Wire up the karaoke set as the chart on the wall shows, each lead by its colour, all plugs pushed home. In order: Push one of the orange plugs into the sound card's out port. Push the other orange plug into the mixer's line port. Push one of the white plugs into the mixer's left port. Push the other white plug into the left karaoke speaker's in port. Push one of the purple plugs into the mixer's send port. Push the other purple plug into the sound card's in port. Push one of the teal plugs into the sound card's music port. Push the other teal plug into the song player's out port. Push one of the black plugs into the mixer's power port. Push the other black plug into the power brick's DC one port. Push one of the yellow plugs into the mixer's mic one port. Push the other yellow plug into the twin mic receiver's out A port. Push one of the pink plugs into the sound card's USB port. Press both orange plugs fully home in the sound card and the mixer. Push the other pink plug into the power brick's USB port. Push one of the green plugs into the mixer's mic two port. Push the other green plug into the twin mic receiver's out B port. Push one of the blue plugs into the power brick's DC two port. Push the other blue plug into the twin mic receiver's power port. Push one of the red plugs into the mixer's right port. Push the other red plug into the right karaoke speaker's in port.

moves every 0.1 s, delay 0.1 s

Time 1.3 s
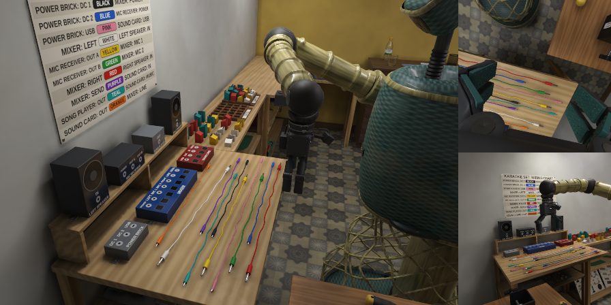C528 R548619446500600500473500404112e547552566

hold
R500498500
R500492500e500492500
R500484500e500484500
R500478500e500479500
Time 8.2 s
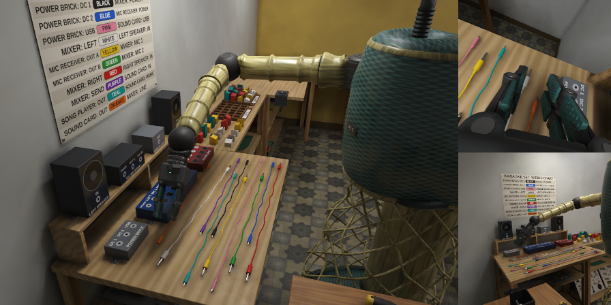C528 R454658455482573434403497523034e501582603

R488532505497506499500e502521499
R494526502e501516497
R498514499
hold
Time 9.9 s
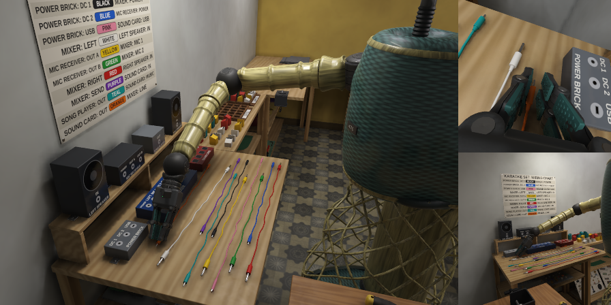C528 R448680458482570431403500526017e503597601

hold
hold
R500502499501500500491
R500502499500500500491
R500502500500500500492
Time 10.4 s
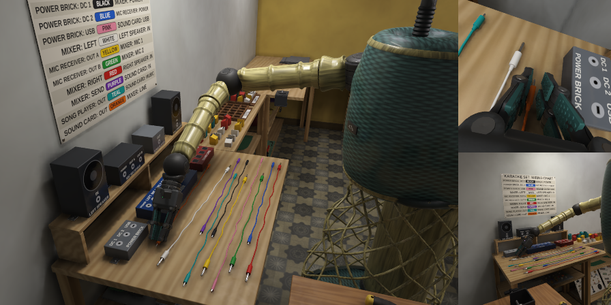C528 R448680458482571432403500526016e503597601

R500502500500500500495
R500502500500500500495
R500502500500500500495
hold
hold
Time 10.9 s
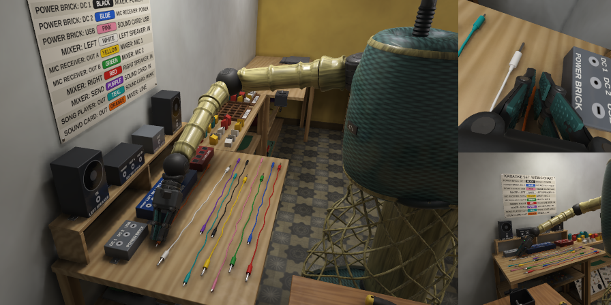C528 R448680458482570431403500526010e503597601

hold
hold
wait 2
R502491499
R504479499
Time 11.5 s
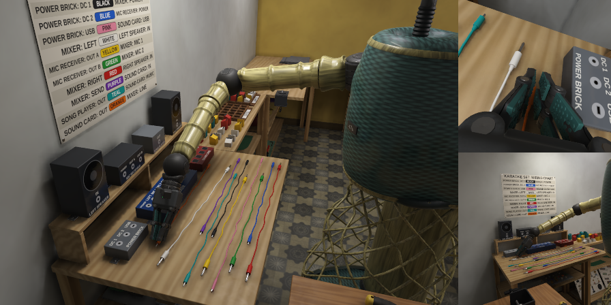C528 R448680458482570431403500526009e503597601

R508468497500501501500e500484507
R512464496500502501500e500483507
R517466495500504501500e501485508
R520472494500506501500
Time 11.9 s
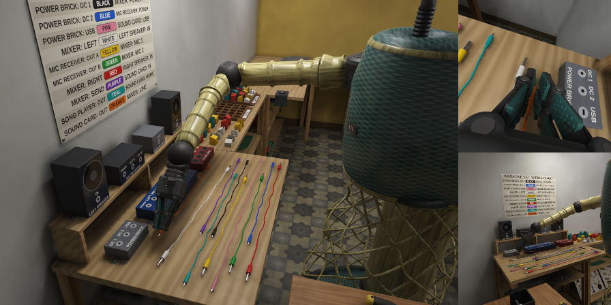C528 R452667457479570432404499528009e503591604

R524484492500509501500
R524496492500513501500
R520513493499515500500
R514525495499516499500
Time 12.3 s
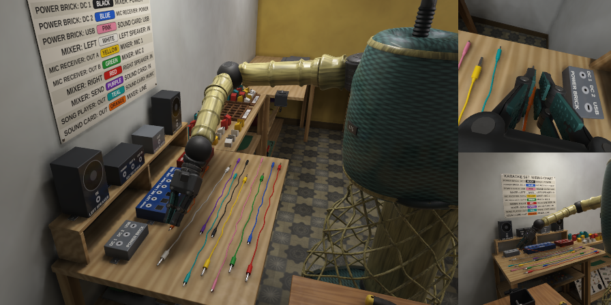C528 R462662454468570436410498543009e504592606

R509532497499513499500
R506531498500509499500
R504525498
R503518499
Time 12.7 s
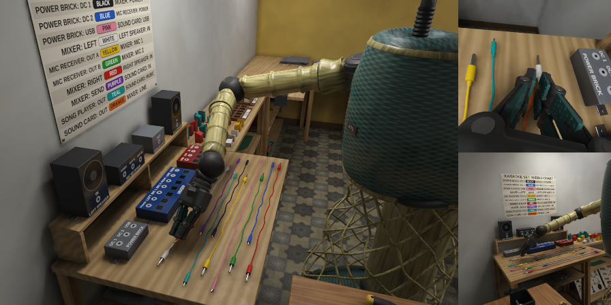C528 R466674453459570442418500557009e506607603

R501512500
R501508500
R500505500e502507500
R500503500
